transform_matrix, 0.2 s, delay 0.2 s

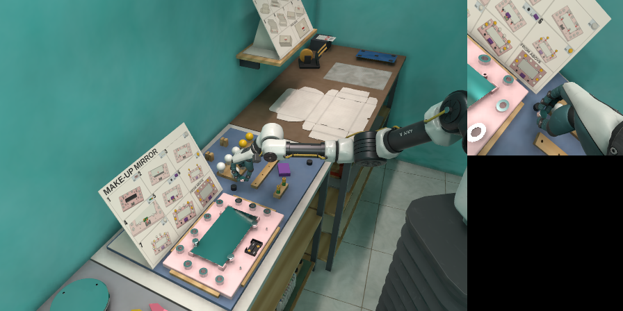R 482 -589 91, -1 1 -100, 87 -49 -1, 13, tips 15 33 125, 24 59 125, 6 62 125, -9 41 57, -21 40 51. Base. Camera 630 515 1024, -8 -80 -60, -99 13 -3
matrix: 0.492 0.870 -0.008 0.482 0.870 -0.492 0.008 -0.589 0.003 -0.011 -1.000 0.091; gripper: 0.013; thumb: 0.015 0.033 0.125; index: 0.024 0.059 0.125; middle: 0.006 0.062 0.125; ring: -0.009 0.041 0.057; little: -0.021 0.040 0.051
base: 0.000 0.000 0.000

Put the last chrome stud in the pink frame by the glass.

matrix: 0.367 0.930 -0.003 0.547 0.930 -0.367 0.001 -0.507 0.000 -0.003 -1.000 0.093; gripper: 0.001; thumb: 0.018 0.047 0.121; index: 0.023 0.052 0.123; middle: 0.006 0.056 0.123; ring: -0.010 0.042 0.056
